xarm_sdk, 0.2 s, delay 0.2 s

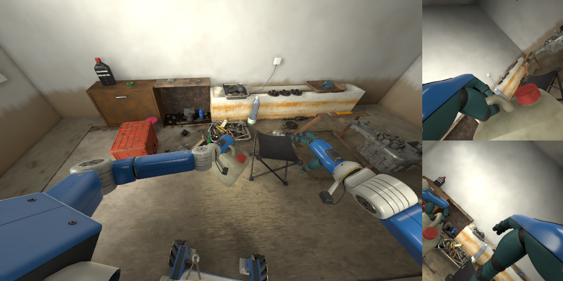R 516 -241 623, 58 21 -79, 74 27 61, 96, tips 15 -12 123, 21 106 124, 4 106 125. L 625 -3 497, 49 -24 -84, -75 37 -55, 0, tips 15 -44 122, 22 -57 124, 4 -56 124. Base. Head 9 44. Camera 133 12 1018, 71 11 -70, 15 -99 0
right.set_servo_cartesian([515.7, -240.9, 622.5, 142.1, -0.1, 109.9])
right.set_gripper_position(850)
right.move_thumb(15.1, -12.0, 123.1)
right.move_index(21.2, 105.6, 124.3)
right.move_middle(4.0, 106.3, 125.3)
left.set_servo_cartesian([625.3, -2.9, 496.7, -146.9, 0.0, -116.0])
left.set_gripper_position(0)
left.move_thumb(14.9, -44.0, 122.2)
left.move_index(21.6, -56.9, 124.4)
left.move_middle(4.3, -56.2, 124.3)
base.move(0.0, 0.0, 0.0)
head.move(8.9, 44.2)

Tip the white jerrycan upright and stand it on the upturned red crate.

right.set_servo_cartesian([515.4, -240.6, 663.5, 142.1, -0.2, 109.9])
right.move_thumb(15.0, -12.0, 123.1)
left.set_servo_cartesian([625.0, -2.8, 538.2, -147.0, 0.0, -115.9])
left.move_thumb(15.1, -47.4, 121.7)
left.move_index(21.5, -55.7, 124.0)
left.move_middle(4.3, -56.4, 124.2)
